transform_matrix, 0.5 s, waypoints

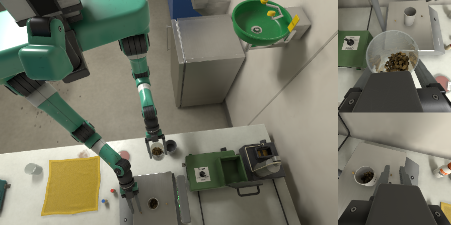R 509 -76 204, 74 -12 -66, -16 -99 0, 24. L 313 132 235, 67 -14 -73, -21 -98 0, 71. Base. Camera 567 78 1273, -39 18 -90, 43 90 0
right matrix: 0.652 -0.157 0.742 0.509 -0.107 -0.988 -0.115 -0.076 0.751 -0.005 -0.660 0.204; gripper: 0.024
left matrix: 0.713 -0.211 0.668 0.313 -0.156 -0.977 -0.143 0.132 0.683 -0.002 -0.730 0.235; gripper: 0.071
base: 0.000 0.000 0.000

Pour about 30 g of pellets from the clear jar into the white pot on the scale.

right matrix: 0.647 -0.202 0.735 0.495 -0.138 -0.979 -0.148 -0.122 0.750 -0.006 -0.661 0.204
left matrix: 0.713 -0.210 0.669 0.313 -0.155 -0.978 -0.142 0.132 0.684 -0.003 -0.730 0.235; gripper: 0.066
base: 0.008 0.023 0.037
